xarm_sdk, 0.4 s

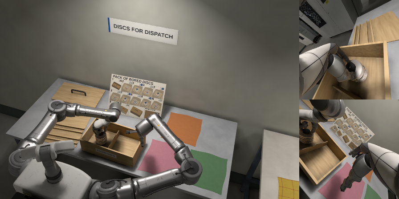R 576 -211 232, 0 0 -100, 95 30 0, 104, tips 9 -10 133, 25 112 135, 6 113 135, -11 113 131. L 612 98 107, 0 2 -100, 60 -80 -1, 20, tips 14 -25 134, 16 -74 135, 7 -49 68, -11 -47 60. Base. Camera -433 -581 1539, 70 23 -68, 33 -95 2
right.set_servo_cartesian([575.6, -211.0, 232.4, 180.0, 0.0, 107.4])
right.set_gripper_position(850)
right.move_thumb(8.8, -10.0, 133.1)
right.move_index(24.9, 112.2, 134.9)
right.move_middle(6.5, 112.7, 135.3)
right.move_ring(-11.4, 113.1, 131.3)
left.set_servo_cartesian([612.3, 98.1, 106.6, -179.4, -0.7, 37.2])
left.set_gripper_position(162)
left.move_thumb(14.4, -25.3, 133.9)
left.move_index(16.5, -73.6, 134.9)
left.move_middle(6.7, -49.0, 67.6)
left.move_ring(-10.6, -46.7, 60.3)
base.move(0.0, 0.0, 0.0)

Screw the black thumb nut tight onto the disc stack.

right.set_servo_cartesian([575.6, -211.1, 232.3, 180.0, 0.1, 107.4])
left.set_servo_cartesian([612.0, 98.4, 106.8, -179.3, -0.7, 37.2])
left.set_gripper_position(201)
left.move_thumb(14.2, -21.5, 133.6)
left.move_index(16.3, -77.1, 134.3)
left.move_middle(6.7, -48.6, 67.8)
left.move_ring(-10.6, -46.0, 60.6)
base.move(-0.1, 0.1, 0.0)
